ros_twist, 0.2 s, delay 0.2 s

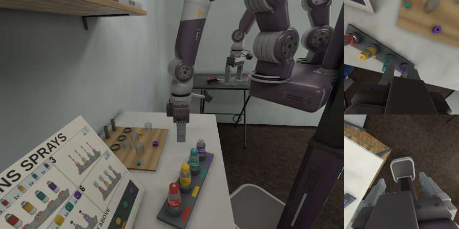R 349 -29 1019, 0 0 -100, 0 -100 0, 94. L 168 500 952, 0 0 -100, 78 -62 0, 36. Base. Camera -230 824 1284, 73 -53 -44, -60 -80 -3

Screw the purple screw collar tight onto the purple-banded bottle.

right_twist: {linear: {x: 0.000, y: 0.000, z: 0.000}, angular: {x: 0.00, y: 0.00, z: 0.00}}
right_gripper: {position: 0.094}
left_twist: {linear: {x: 0.214, y: 0.019, z: -0.068}, angular: {x: 0.01, y: -0.01, z: -0.06}}
left_gripper: {position: 0.037}
cmd_vel: {linear: {x: 0.000, y: 0.000}, angular: {z: 0.00}}
